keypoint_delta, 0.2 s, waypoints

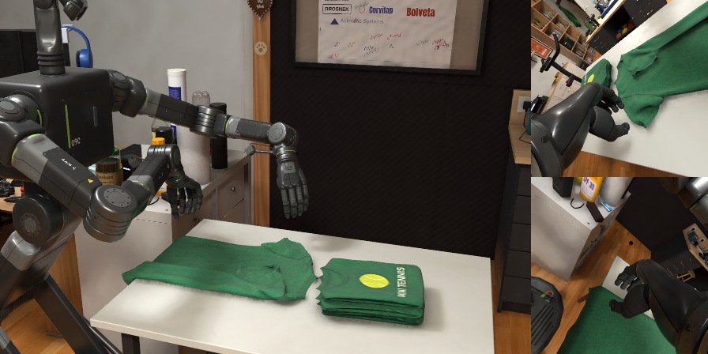R -242 638 1570, 0 100 0, 32 0 95, 30, tips 15 24 124, 21 69 125, 4 69 125, -12 70 122, -28 72 109. L 67 628 1559, 11 99 -8, -8 9 99, 30, tips 15 -24 124, 21 -69 125, 4 -69 125, -13 -70 121, -28 -71 109. Base. Camera 1531, 0 32 95, 100 0 0

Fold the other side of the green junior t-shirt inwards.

R500514504501500505498500497t500500500m500499500r500499500l500500500 L500516502t500500500i500500500m500501500r500499500l500499500 B500500500
